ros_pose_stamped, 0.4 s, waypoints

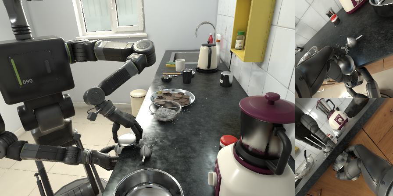R 364 220 854, 3 100 -9, 100 -3 0, 68, tips 15 5 124, 21 88 125, 3 89 125, -12 89 121, -28 89 109. L 403 225 934, 0 2 -100, -61 -79 -1, 72, tips 14 -2 124, 22 -89 125, 4 -89 125, -13 -82 121, -28 -84 109. Camera 980 -40 1410, -76 50 -42, 57 82 -6
right_pose: {position: {x: 0.3637, y: 0.2204, z: 0.8540}, orientation: {x: -0.530, y: -0.513, z: -0.486, w: 0.468}}
right_gripper: {position: 0.0680}
right_thumb: {thumb_x: 0.0150, thumb_y: 0.0054, thumb_z: 0.1244}
right_index: {index_x: 0.0207, index_y: 0.0878, index_z: 0.1254}
right_middle: {middle_x: 0.0034, middle_y: 0.0889, middle_z: 0.1253}
right_ring: {ring_x: -0.0120, ring_y: 0.0893, ring_z: 0.1214}
right_little: {little_x: -0.0279, little_y: 0.0894, little_z: 0.1092}
left_pose: {position: {x: 0.4031, y: 0.2250, z: 0.9342}, orientation: {x: -0.946, y: 0.324, z: 0.004, w: 0.008}}
left_gripper: {position: 0.0716}
left_thumb: {thumb_x: 0.0144, thumb_y: -0.0022, thumb_z: 0.1244}
left_index: {index_x: 0.0216, index_y: -0.0886, index_z: 0.1254}
left_middle: {middle_x: 0.0042, middle_y: -0.0891, middle_z: 0.1254}
left_ring: {ring_x: -0.0127, ring_y: -0.0820, ring_z: 0.1215}
left_little: {little_x: -0.0279, little_y: -0.0837, little_z: 0.1089}

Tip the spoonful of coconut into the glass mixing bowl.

right_pose: {position: {x: 0.3632, y: 0.2205, z: 0.8543}, orientation: {x: -0.530, y: -0.513, z: -0.486, w: 0.469}}
right_gripper: {position: 0.0536}
right_thumb: {thumb_x: 0.0154, thumb_y: 0.0275, thumb_z: 0.1232}
right_index: {index_x: 0.0213, index_y: 0.0758, index_z: 0.1253}
right_middle: {middle_x: 0.0038, middle_y: 0.0830, middle_z: 0.1251}
right_ring: {ring_x: -0.0130, ring_y: 0.0862, ring_z: 0.1214}
right_little: {little_x: -0.0279, little_y: 0.0896, little_z: 0.1095}
left_pose: {position: {x: 0.4315, y: 0.2406, z: 0.9278}, orientation: {x: -0.956, y: 0.294, z: 0.007, w: 0.013}}
left_gripper: {position: 0.0570}
left_thumb: {thumb_x: 0.0161, thumb_y: -0.0335, thumb_z: 0.1222}
left_index: {index_x: 0.0207, index_y: -0.0707, index_z: 0.1243}
left_middle: {middle_x: 0.0038, middle_y: -0.0803, middle_z: 0.1247}
left_ring: {ring_x: -0.0126, ring_y: -0.0785, ring_z: 0.1208}
